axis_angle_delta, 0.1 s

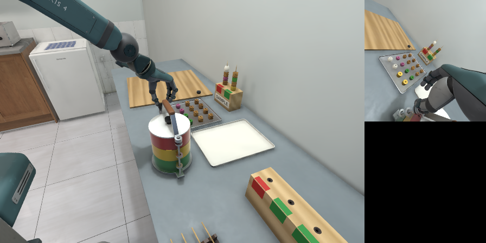R 274 -502 1044, 0 0 -100, 37 -93 0, 33, tips 15 23 124, 23 71 126, 6 71 125. Base. Camera -329 -410 1382, 78 -21 -58, -28 -96 -2

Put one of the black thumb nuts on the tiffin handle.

position: -0.9 -0.6 -0.1; rotation: -0.05 -0.04 -1.00 1.1; gripper: 3.3; thumb: 0.0 0.0 0.0; index: 0.0 0.0 0.0; middle: 0.0 0.0 0.0
base: 0.0 0.0 0.0
